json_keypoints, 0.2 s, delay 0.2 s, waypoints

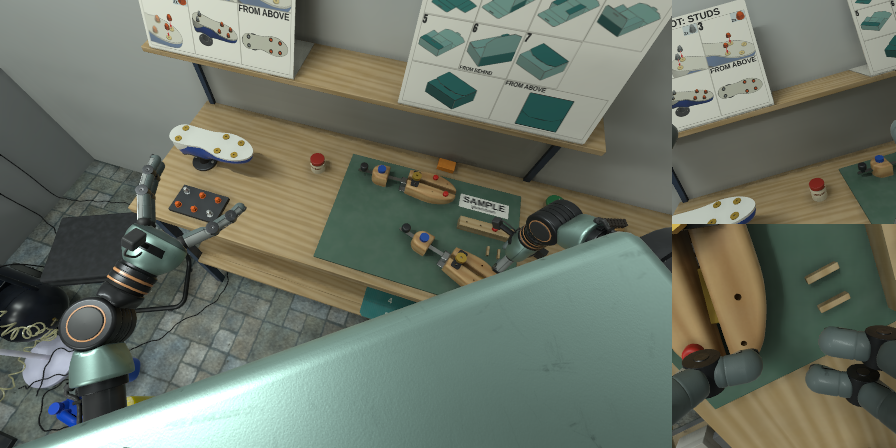R 263 -530 94, 6 -9 -99, 48 -87 11, 26, tips 0 -20 129, 12 26 131, -12 19 130. L 466 98 428, 71 -70 10, -65 -70 -31, 126, tips 0 75 145, 12 -74 147, -12 -74 147. Base. Camera 112 -22 863, 44 -15 -88, -33 -95 0
{"right": {"points": [255.0, -519.6, 213.7, 251.7, -510.4, 91.9, 273.6, -550.4, 96.9], "thumb": [0.0, -20.2, 129.2], "index": [11.5, 26.2, 130.7], "middle": [-11.5, 19.2, 130.3]}, "left": {"points": [381.5, 182.2, 415.3, 419.1, 47.2, 405.5, 513.5, 149.3, 450.2], "thumb": [0.0, 75.1, 145.4], "index": [11.5, -74.1, 146.5], "middle": [-11.5, -74.1, 146.5]}, "base": [0.0, 0.0, 0.000]}

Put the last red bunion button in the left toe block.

{"right": {"points": [340.0, -588.5, 217.3, 337.9, -569.9, 96.8, 345.4, -612.1, 97.8], "thumb": [0.0, -21.1, 129.4], "index": [11.5, 19.9, 130.6], "middle": [-11.5, 19.3, 131.2]}, "left": {"points": [381.8, 182.0, 415.7, 419.4, 47.0, 405.3, 514.0, 149.0, 449.9]}, "base": [0.1, -0.1, 0.000]}
